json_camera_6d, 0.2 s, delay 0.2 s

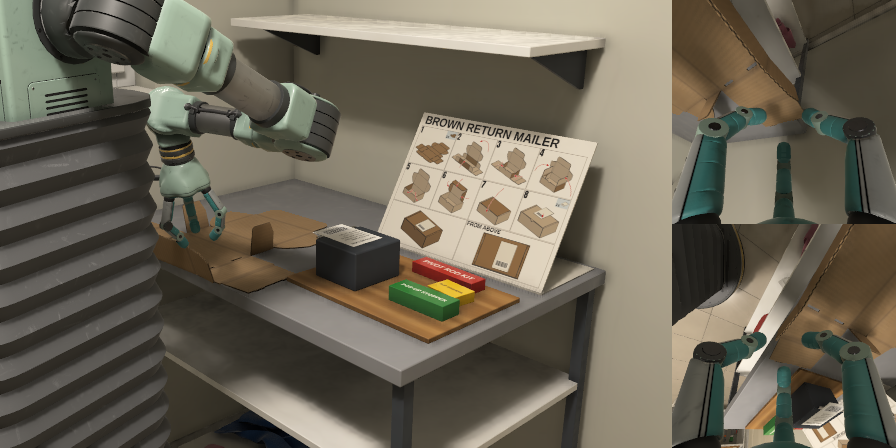R -257 17 1501, 14 88 45, 69 -41 60, 47, tips 0 -31 147, 27 16 146, -27 16 146. L -478 -53 1708, 8 75 65, -69 52 -51, 47, tips 0 32 146, 27 -16 146, -27 -16 147. Base. Camera 592, 1 -95 -31
{"right": {"position": [-0.257, 0.017, 1.501], "rotation": [-0.713, -0.226, 0.664, 0.688, -0.414, 0.596], "gripper": 0.047, "thumb": [0.000, -0.031, 0.147], "index": [0.027, 0.016, 0.146], "middle": [-0.027, 0.016, 0.146]}, "left": {"position": [-0.478, -0.053, 1.708], "rotation": [0.721, 0.404, -0.562, -0.687, 0.517, -0.510], "gripper": 0.047, "thumb": [0.000, 0.032, 0.146], "index": [0.027, -0.016, 0.146], "middle": [-0.027, -0.016, 0.147]}, "base": [0.000, 0.000, 0.000]}

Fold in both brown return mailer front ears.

{"right": {"position": [-0.252, 0.035, 1.507], "rotation": [-0.690, -0.248, 0.680, 0.702, -0.458, 0.545], "gripper": 0.038, "thumb": [0.000, -0.027, 0.147], "index": [0.024, 0.014, 0.146], "middle": [-0.024, 0.014, 0.146]}, "left": {"position": [-0.479, -0.039, 1.707], "rotation": [0.786, 0.364, -0.500, -0.609, 0.596, -0.523], "gripper": 0.038, "thumb": [0.000, 0.028, 0.146], "index": [0.024, -0.014, 0.146], "middle": [-0.023, -0.014, 0.147]}, "base": [0.000, 0.000, 0.000]}
